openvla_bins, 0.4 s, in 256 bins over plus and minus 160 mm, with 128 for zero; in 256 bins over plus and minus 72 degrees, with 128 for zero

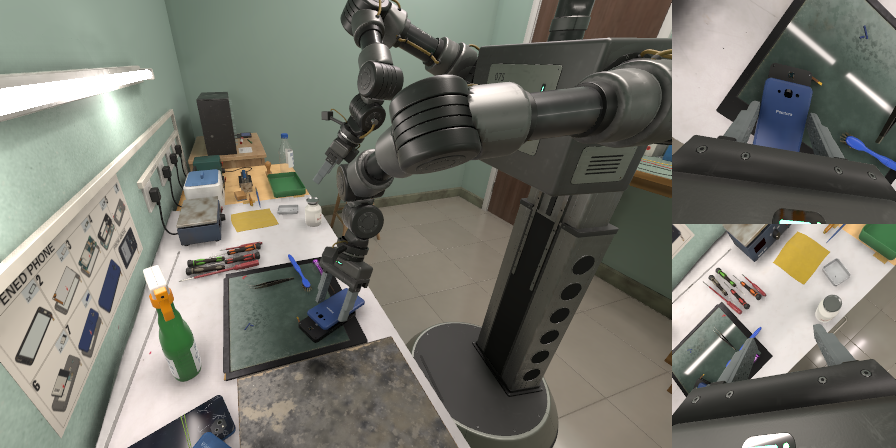R -36 -143 866, -55 65 53, 28 -46 84, 79. L -9 182 674, -30 93 20, -66 -36 66, 66. Camera 521, 0 -88 -48

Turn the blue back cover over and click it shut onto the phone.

128 128 128 128 128 128 183 114 136 118 128 127 128 150
